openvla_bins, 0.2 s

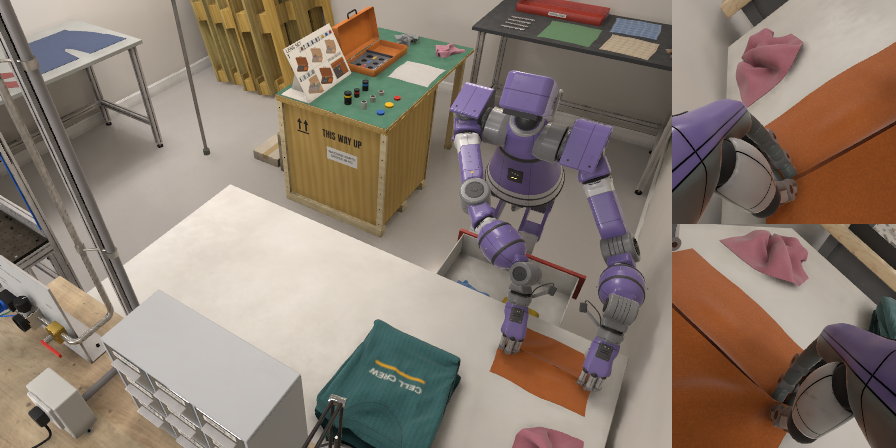R 509 354 1472, 1 75 66, -35 62 -70, 1, tips 16 42 122, 21 58 125, 4 59 124, -12 56 122. L 676 424 1390, 1 75 66, 50 -58 65, 0, tips 16 -44 122, 21 -58 125, 4 -58 124, -13 -56 122. Base. Camera 2067, -2 -75 -67

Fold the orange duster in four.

128 128 128 128 128 128 0 128 128 128 128 128 128 128 128 128 128 127 128 128 128 128 128 128 128 0 128 128 128 128 129 128 128 128 128 128 129 128 128 128 128
